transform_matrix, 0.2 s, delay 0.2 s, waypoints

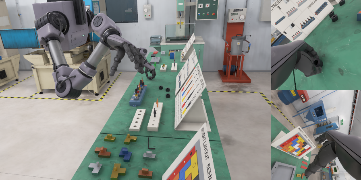R 483 -506 443, 2 -57 -82, 96 -23 19, 96, tips 15 -12 123, 26 105 124, 5 106 125, -16 106 122, -40 102 103. L 400 658 18, -1 1 -100, -97 26 1, 26, tips 15 -24 124, 22 -64 125, 5 -65 125, -11 -40 63, -27 -38 58. Base. Camera 670 -1210 666, -20 90 -38, 98 19 -6
right matrix: 0.295 0.955 0.025 0.483 0.786 -0.228 -0.575 -0.506 -0.543 0.189 -0.818 0.443; gripper: 0.096; thumb: 0.015 -0.012 0.123; index: 0.026 0.105 0.124; middle: 0.005 0.106 0.125; ring: -0.016 0.106 0.122; little: -0.040 0.102 0.103
left matrix: -0.261 -0.965 -0.005 0.400 -0.965 0.261 0.006 0.658 -0.005 0.007 -1.000 0.018; gripper: 0.026; thumb: 0.015 -0.024 0.124; index: 0.022 -0.064 0.125; middle: 0.005 -0.065 0.125; ring: -0.011 -0.040 0.063; little: -0.027 -0.038 0.058
base: 0.000 0.000 0.000

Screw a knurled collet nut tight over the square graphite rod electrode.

right matrix: 0.295 0.955 0.025 0.483 0.786 -0.228 -0.575 -0.506 -0.543 0.189 -0.818 0.444
left matrix: -0.274 -0.962 0.000 0.400 -0.962 0.274 0.009 0.658 -0.009 0.003 -1.000 0.022; gripper: 0.011; thumb: 0.016 -0.039 0.120; index: 0.021 -0.057 0.123; middle: 0.005 -0.059 0.123; ring: -0.011 -0.040 0.059; little: -0.027 -0.038 0.055
